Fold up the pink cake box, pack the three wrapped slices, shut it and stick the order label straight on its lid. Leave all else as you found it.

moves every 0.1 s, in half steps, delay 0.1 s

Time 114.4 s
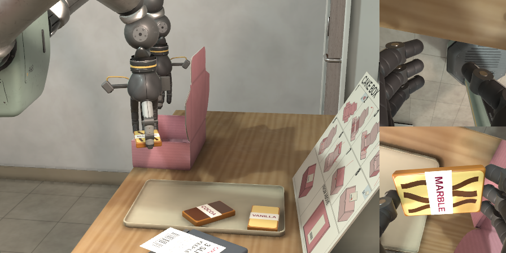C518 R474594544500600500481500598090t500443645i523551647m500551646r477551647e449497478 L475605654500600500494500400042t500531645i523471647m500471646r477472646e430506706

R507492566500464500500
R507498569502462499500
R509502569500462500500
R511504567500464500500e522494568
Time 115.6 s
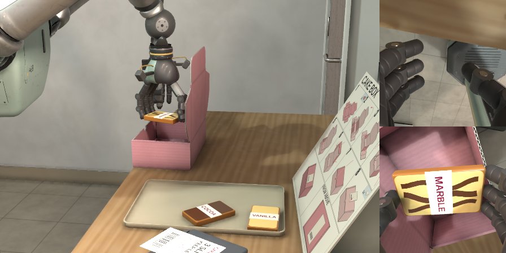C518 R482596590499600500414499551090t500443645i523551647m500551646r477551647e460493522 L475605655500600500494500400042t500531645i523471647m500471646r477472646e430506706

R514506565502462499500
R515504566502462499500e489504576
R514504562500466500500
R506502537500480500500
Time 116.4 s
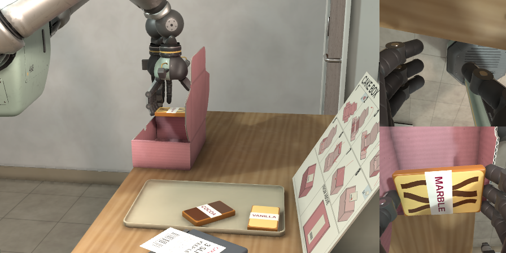C518 R486598608500600500402500518090t500443645i523551647m500551646r477551647e458495543 L475605654500600500494500400042t500531645i523471647m500471646r477472646e430506706

R506530498
R513560494
R510570494
R503564495
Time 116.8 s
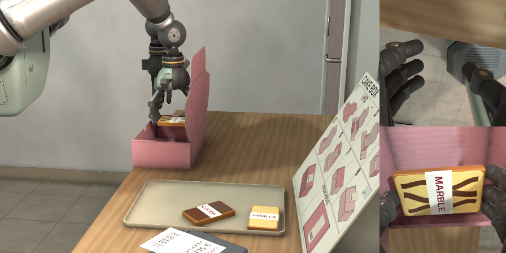C518 R488607607499600500402500519090t500443645i523551647m500551646r477551647e460500544 L475605655500600500494500400042t500531645i523471647m500471646r477472646e430506706

R499550496
R496538498
R497532500
R499526498
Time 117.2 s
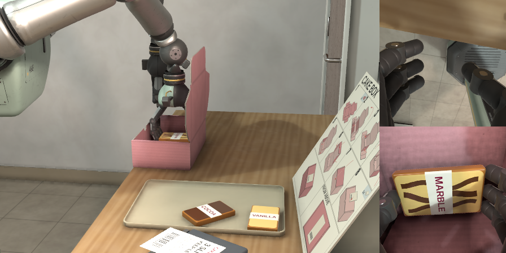C518 R488618607500600500402500519090t500443645i523551647m500551646r477551647e463507545 L475605654500600500494500400042t500531645i523471647m500471646r477472646e430506706

R499514498t500513501i500494500r500494500
hold
R497502497
hold
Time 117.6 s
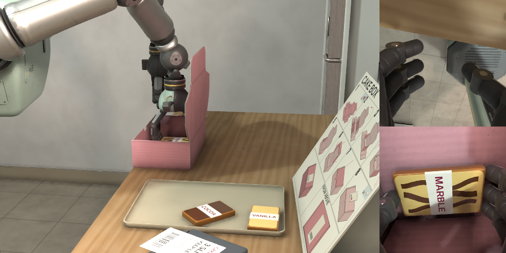C518 R488621607499600500402499519090t500443645i523551647m500551646r477551646e464510546 L475605654500600500494500400042t500531645i523471647m500471646r477472646e430506706

Rt500510501i500496500m500495500r500495500
Rt500503500i500499500m500498500r500498500
Rt500499500i500501500m500501500r500501500
hold
Rt500499500i500501500m500501500r500501500
Ri500502500m500502500r500502500
Rt500497500i500504500m500504500r500504500
Rt500496500i500505500m500506500r500506500
Ri500506500m500506500r500506500
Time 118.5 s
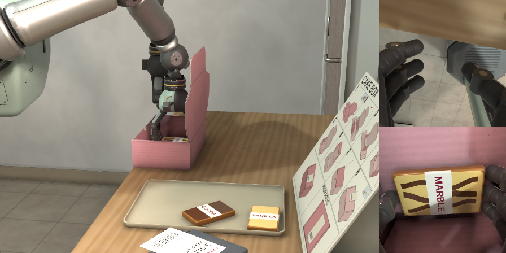C518 R489621607499600500402499519096t500440645i523554647m500553646r477553646e464510546 L475605655500600500494500400042t500531645i523471647m500471646r477472646e430506706

Rt500497500m500505500r500506500
hold
Ri500499500r500505500
R496496498r500505500
R496468498m500501500
R497432497i500499500e483458496
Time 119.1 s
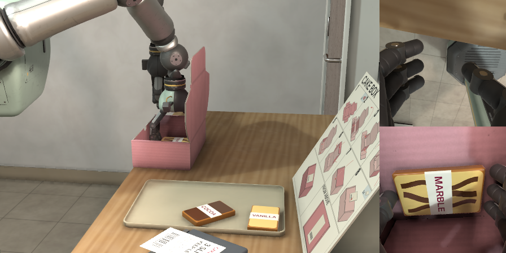C518 R488621607499600500402499519102t500438645i523557647m500558647r477557647e464510546 L475605655500600500494500400042t500531645i523471647m500471646r477472646e430506706

R496410493t500502500r500501500e475442490
R494406484500498500500t500504500i500498500m500499500r500499500
R485432455500492500500t500503500i500499500r500499500
R478460423500486500500t500500499i500502500m500501500r500501500
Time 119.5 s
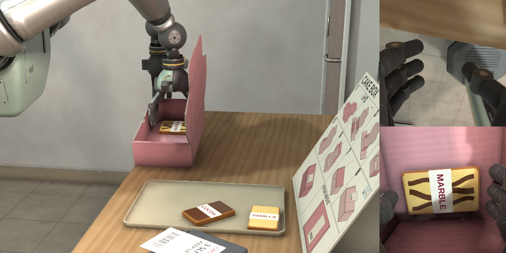C518 R488604606500600500402500518100t500440645i523557646m500558647r477558647e460498542 L475605655500600500494500400042t500531645i523471647m500471646r477472646e430506706

R471480403500484500500t500496500i500505500m500504500r500504500
R468486396498482501500t500498500i500503500m500502500r500502500
R466488397498482501500t500496500i500504500m500503500r500503500e483470414
R466486397498482501500
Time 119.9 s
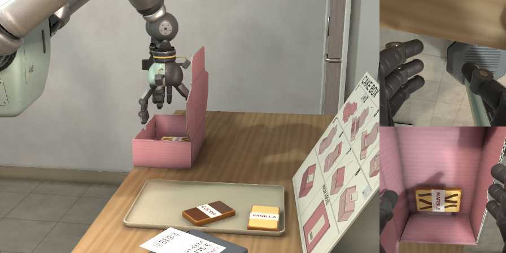C518 R483598587500600500400500506104t500438645i523560647m500560647r477560647e458491523 L475605654500600500494500400042t500531645i523471647m500471646r477472646e430506706

R466486397498482501500m500502500
R470490396498482501500
R472492395500480500500e464488410
R475496392500482500500e458492412
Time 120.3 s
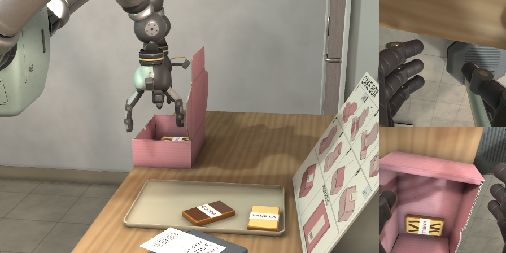C518 R476595565500600500400500492107t500436645i523562647m500562647r477561647e452486503 L475605655500600500494500400042t500531645i523471647m500471646r477472646e430506707

R479498394498482501500e459502414
R487500397498482501500e468526406
R508502403498482501500e480546406
R529506408498482501500e485548425
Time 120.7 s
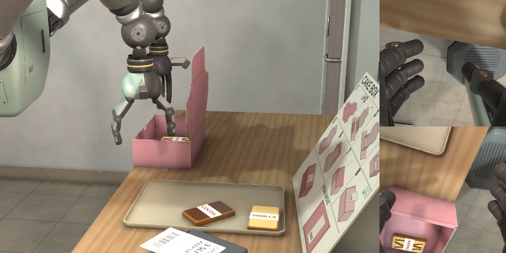C518 R472595542500600501402501478108t500436645i523562647m500562647r477562647e443487481 L475605655500600500494500400042t500531645i523471647m500471646r477472646e430506707

R551506416498484501500e489536451
R566506421500484500500e498542462
R570506425499484498500e505536475
R572508424499484498500e505522488
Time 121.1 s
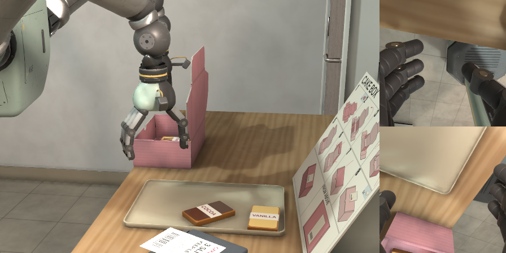C518 R482597523499600501406500466108t500436645i523562647m500562647r477562647e440496467 L475605654500600500494500400042t500531645i523471647m500471646r477472646e430506706

R572506424499484498500
R572506424499484498500
R573506426499484498500e520526501
R568506432499484498500e524526506
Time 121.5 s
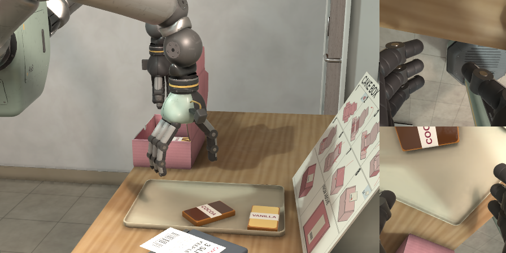C518 R498599506500600501411500454108t500436645i523562647m500562647r477562647e441500465 L475605654500600500494500400042t500531645i523471647m500471646r477472646e430506707

R541504456
R512498487499496498500
hold
hold
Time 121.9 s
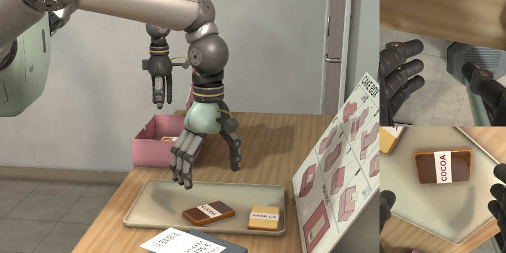C518 R508600496500600500415500448108t500436645i523562647m500562647r477562647e444504465 L475605654500600500494500400042t500531645i523471647m500471646r477472646e430506707

hold
R499500498
hold
R497500500
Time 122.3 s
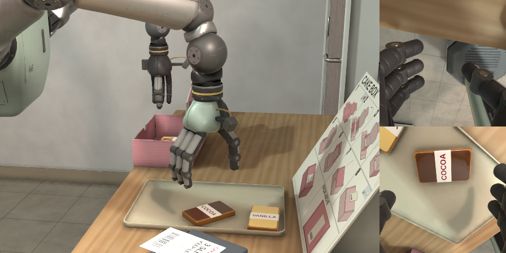C518 R508600496500600500415500448108t500436645i523562647m500562647r477562647e444504466 L475605654500600500494500400042t500531645i523471647m500471646r477472646e430506707

hold
hold
hold
R501540502
R504578505e527554498
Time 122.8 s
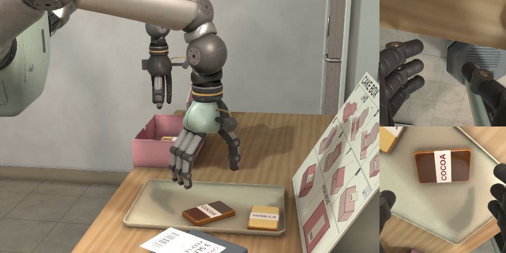C518 R508601496500600500415500448108t500436645i523562647m500562647r477562647e444504465 L475605654500600500494500400042t500531645i523471647m500471646r477472646e430506707

R504582505e527558498
R503560503e519548497
R498546501e513544494
R497536500
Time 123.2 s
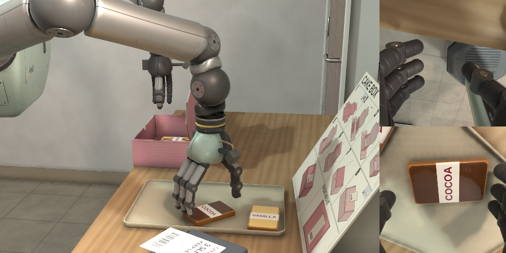C518 R509617497500600500415499448108t500436645i523562647m500562647r477562647e448514465 L475605654500600500494500400042t500531645i523471647m500471646r477472646e430506707

R497522500
hold
hold
Rt500503500i500498500m500499500r500498500
Rt500507500i500495500m500495500r500495500
